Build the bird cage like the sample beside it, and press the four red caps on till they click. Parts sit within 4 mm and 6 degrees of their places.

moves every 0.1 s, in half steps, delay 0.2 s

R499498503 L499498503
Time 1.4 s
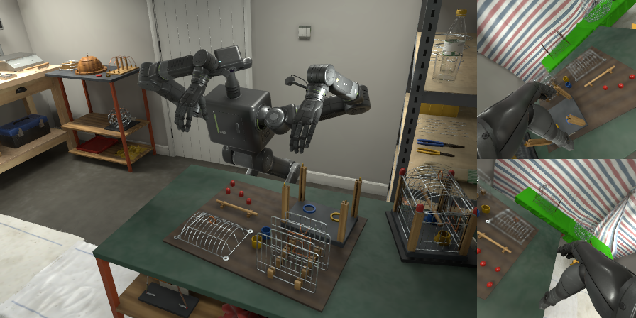C528 R454619552500600500446500416096t515488623i521606624m504606625r487607622l472604602e403591616 L543625516500600500554500584096t515512623i521394624m504394625r487393622l472396602e606614583

hold
R499500503
Re502494499 Le504498500
L498498501
R499498503e499486503 Le507490501
Re499486503 L499502503e509490501
Re500480504 Le510486504
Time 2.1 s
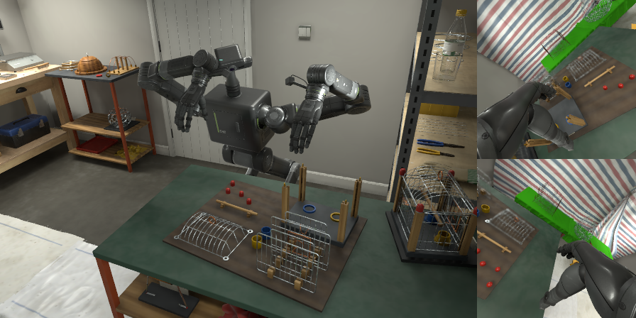C528 R454619552500600500446500416096t515488623i521606624m504606625r487607622l472604602e403591616 L543624516500600500554500584096t515512623i521394624m504394625r487393622l472396602e606613583

Re499482503 Le510486502
Re499480503 Le510482504
Re500476504 Le510478504
Re500474504 Le511474506
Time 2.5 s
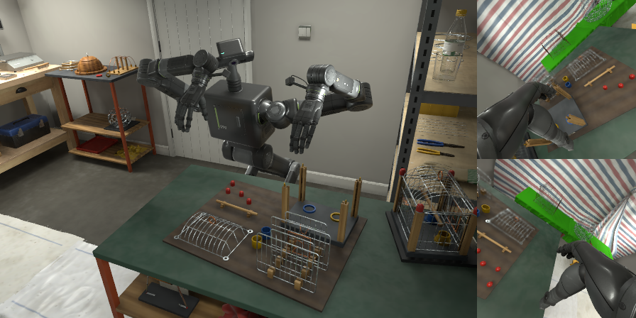C528 R454619552500600500446500416096t515488623i521606624m504606625r487607622l472604602e402588617 L543625516500600500554500584096t515512623i521394624m504394625r487393622l472396602e608611584

Re500474504 Le512472508
Re500472504 Le512468508
Re500470504 Le511464511
Re502470504 Le511460511
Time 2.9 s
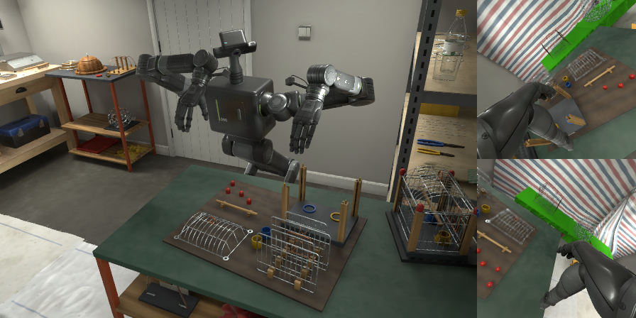C528 R454619552500600500446500416096t515488623i521606624m504606625r487607622l472604602e402583618 L543625516500600500554500584096t515512623i521394624m504394625r487393622l472396602e610606585

Re501470502 Le509458511
Re501470502 Le509456511
Re503470501 Le508454510
Re503470501 Le508454510
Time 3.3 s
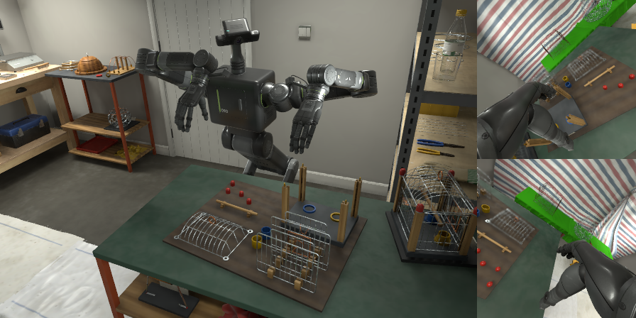C528 R454619552500600500446500416096t515488623i521606624m504606625r487607622l472604602e401577619 L543625517500600500554500584096t515512623i521394624m504394625r487393622l472396602e612599587

Re502470499 Le506454508
Re502472499 Le506454508
Re504472498 Le505456507
Re504474498 Le504458505
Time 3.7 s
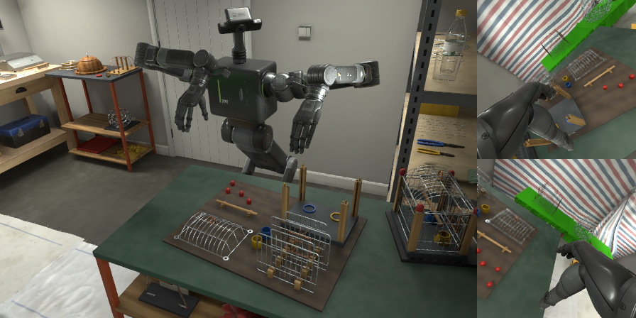C528 R454619552500600500446500416096t515488623i521606624m504606625r487607622l472604602e401571619 L543625517500600500554500584096t515512623i521394624m504394625r487393622l472396602e614590588

Re503474497 Le503460503
Re503476497 Le503458503
Re503474497 Le503458501
R499498503e502476495 Le503458501
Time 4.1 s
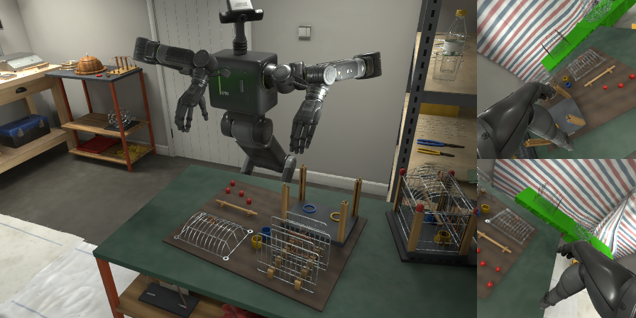C528 R454619552500600500446500416096t515488623i521606624m504606625r487607622l472604602e402566619 L543625517500600500554500584096t515512623i521394624m504394625r487393622l472396602e614582589

Re502474495 L498496501e502458499
Re504476494 Le502456499
Re503478492 Le501460497
Re502482495 Le501468497
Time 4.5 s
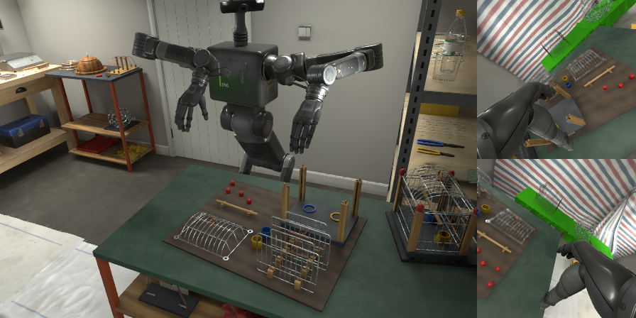C528 R454619553500600500446500416096t515488623i521606624m504606625r487607622l472604602e402561619 L543625517500600500554500584096t515512623i521394624m504394625r487393622l472396602e615574589

Re502484495 Le499474498
Re502488495 L497498503e499480498
Le499482498
L499494503
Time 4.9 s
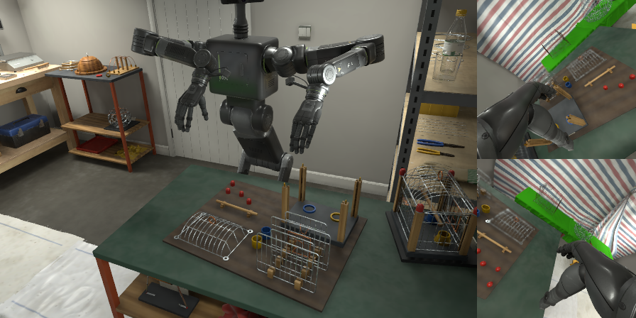C528 R454619552500600500446500416096t515488623i521606624m504606625r487607622l472604602e402557618 L543625516500600500554500584096t515512623i521394624m504394625r487393622l472396602e615567588

Re503496497 Le500492500
R499496503
hold
hold
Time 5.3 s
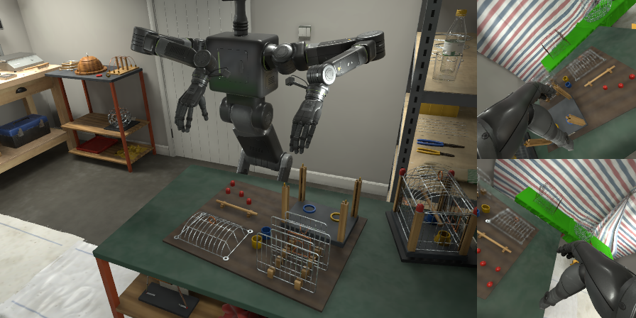C528 R454619552500600500446500416096t515488623i521606624m504606625r487607622l472604602e402556617 L543625517500600500554500584096t515512623i521394624m504394625r487393622l472396602e615565588

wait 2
Lm500501500
Li498500500m500515500r500508501l500501501
Li496500500m500547485r500538496l502520507
Li495500500m501555465r502563471l505552498
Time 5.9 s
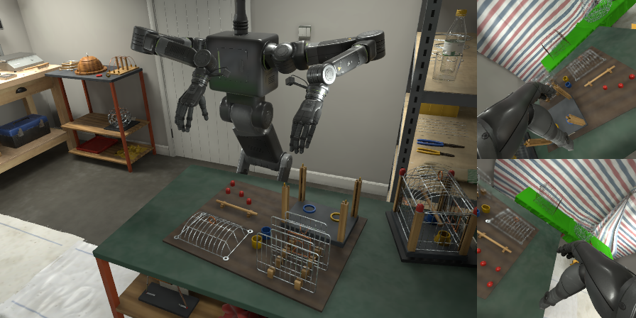C528 R454619552500600500446500416096t515488623i521606624m504606625r487607622l472604602e402556617 L543625517500600500554500584096t515512623i521394624m504394625r487393622l472396602e615564588

Lm502542453r502554450l507562471
Li498500500m502518464r502527451l505541452
Lr501505473l502514462
Ll500500482
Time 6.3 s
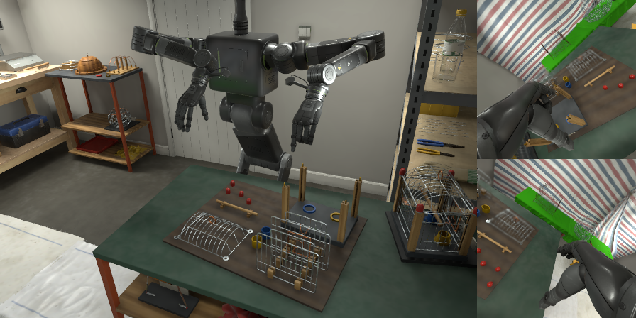C528 R454619552500600500446500416096t515488623i521606624m504606625r487607622l472604602e402556617 L543625517500600500554500584073t515512623i516395624m505452592r489456594l477448600e615564588

Lr500499497
Ll501500498
Ri501500500r500492501l500499501 Ll501499499
Ri502500500m501500500r500462496l502480507
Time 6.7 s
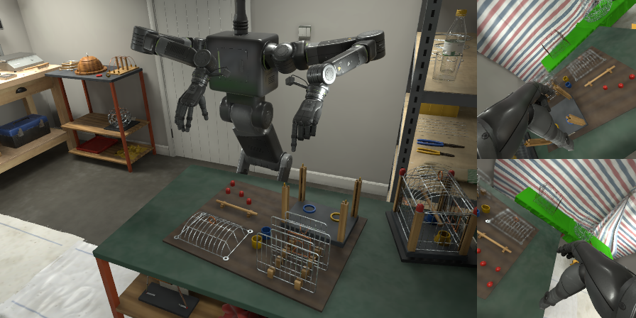C528 R454619552500600500446500416096t515488623i521606624m504606625r487607622l472604602e402556617 L543625517500600500554500584071t515512623i516395624m506457575r490460568l478462561e615564588

Rm502500500r502437471l505448498
Ri502500500m502500500r502447450l507438471
Rr502474451l505459452
Rr501495473l502486462
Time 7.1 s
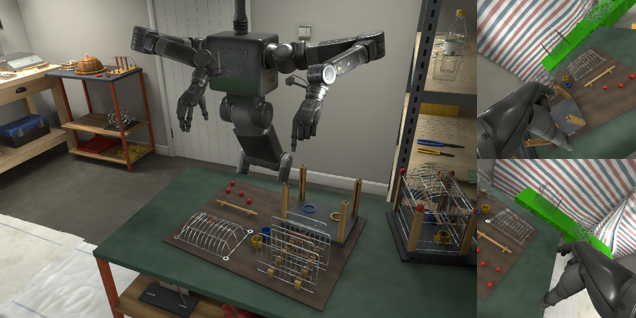C528 R454619552500600500446500416096t515488623i523605624m505606625r488553606l475566607e402556617 L543625517500600500554500584071t515512623i516395624m506457575r490460566l479461560e615564588

Rl500500482
hold
Rr500500498l501500498 L493498499
Rl501501499 L485498491500498500500
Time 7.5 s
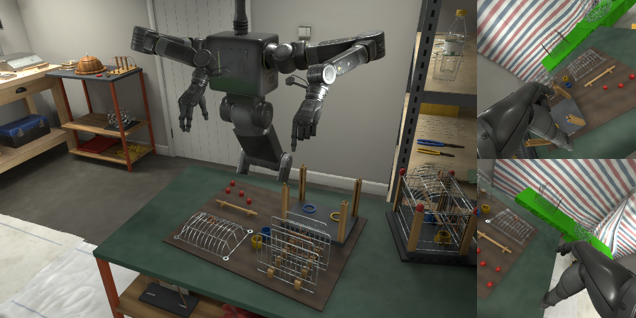C528 R454619552500600500446500416096t515488623i524605624m506606625r490540568l478538561e402556617 L543625517500600500554500584071t515512623i516395624m506457575r490459566l479461560e615564588

Rr500501499 L470500476500496500500
L454504458500494500500
L437506442500492500500
L426508431499492498500
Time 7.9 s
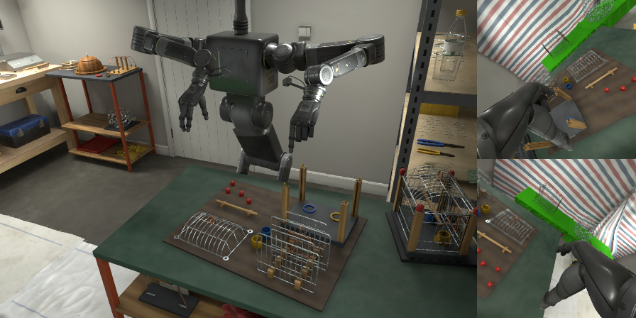C528 R454619553500600500446500416096t515488623i524605624m506606625r490540566l479539560e402556617 L540625513500600500552500585071t515512623i515395624m506457575r490459566l479461560e614567585

L419508425499490498500
L416510424497490499500
L416508423498490501500
L416508424498490501500e401558429
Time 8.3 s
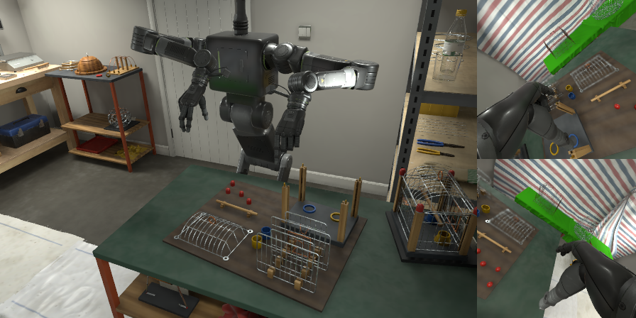C528 R454619552500600500446500416096t515488623i524605624m506606625r490540566l479539560e402556617 L526627500500600501547499588071t515512623i515394624m506457575r490459566l479461560e604585568

L416508424498490501500
L416508424497490499500
L425508429497490499500
L433506439497492499500
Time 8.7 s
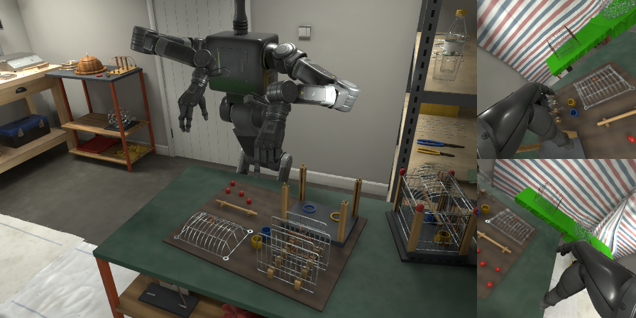C528 R454619552500600500446500416096t515488623i524605624m506606625r490540566l479539560e402556617 L509629485500600501541499591071t515512623i515394624m506457575r490459566l479461560e584598554

L450502452497492499500
L465500469
L483498485
L494498496
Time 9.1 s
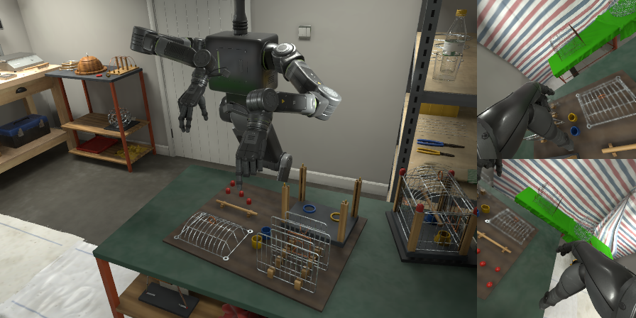C528 R454619552500600500446500416096t515488623i524605624m506606625r490540566l479539560e402556617 L497631473500600501536499593071t515512623i515394624m506457575r490459566l479461560e565602546

hold
hold
hold
hold
hold
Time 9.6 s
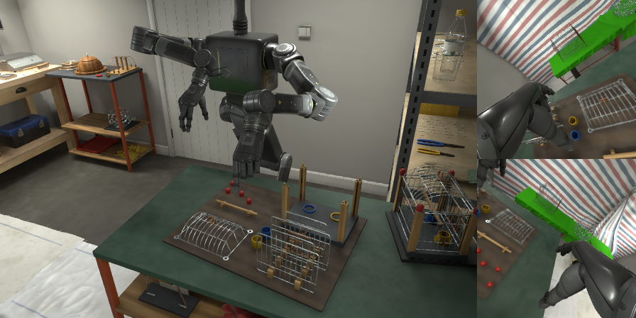C528 R454619552500600500446500416096t515488623i524605624m506606625r490540566l479539560e402555617 L496631472500600500536500593071t515512623i515394624m506457575r490459566l479461560e562602545

L500494504
hold
L500494504
hold
hold
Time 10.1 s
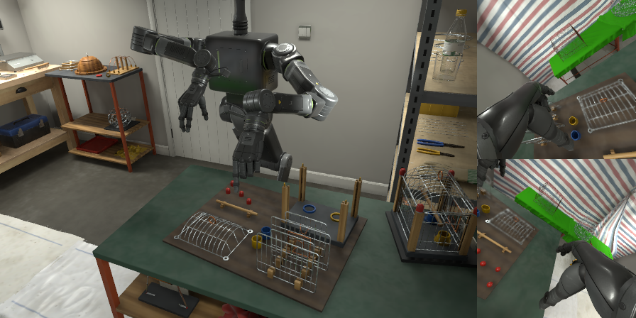C528 R454619552500600500446500416096t515488623i524605624m506606625r490540566l479539560e402556617 L496631472500600500536500593071t515512623i515394624m506457575r490459566l479461560e562602545

B500502500
B498509499
B495521497
L505498502 B493533495
B491543493
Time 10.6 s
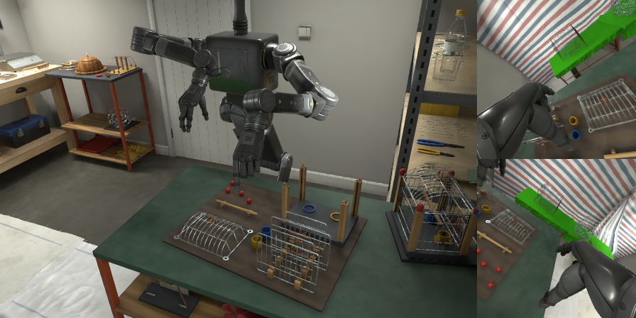C528 R455619552500600500446500416096t515488623i524605624m506606625r490540566l479539560e403556617 L496630472501600500536500593071t515512623i515394624m506457575r490459566l479461560e563602544

B490550492
L504500498501500502500 B489555492
B489555492
B489553492
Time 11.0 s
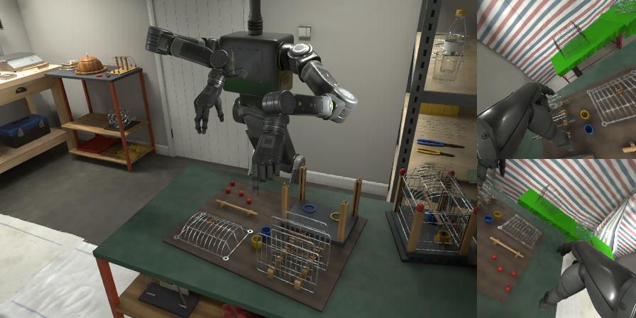C528 R471619546500600500445500417096t515488623i524605624m506606625r490540566l479539560e418555612 L511630465500600500538500593071t515512623i515394624m506457575r490459566l479461560e577602538

B490548492
B492541494
B494532495
B496521497
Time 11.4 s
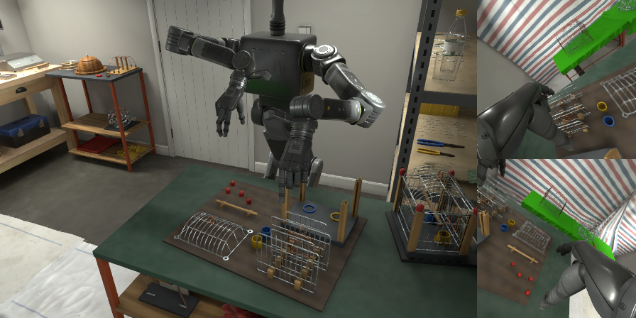C528 R489619538500600500443500418096t515488623i524605624m506606625r490540566l479539560e438556606 L527631456500600500540500592071t515512623i515394624m506457575r490459566l479461560e595602527

hold
L496496506
hold
hold
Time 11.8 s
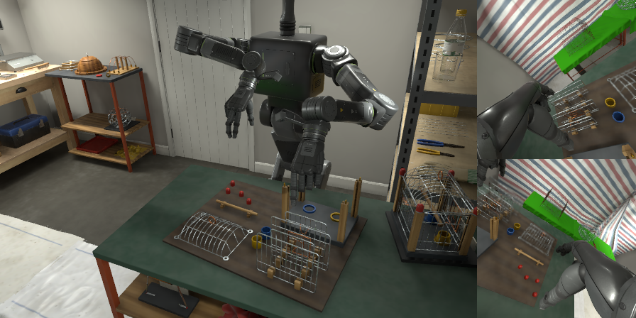C528 R495619536500600501442500418096t515488623i524605624m506606625r490540566l479539560e446556604 L533631453500600500541500591071t515512623i515394624m506457575r490459566l479461560e602602523

hold
hold
hold
hold
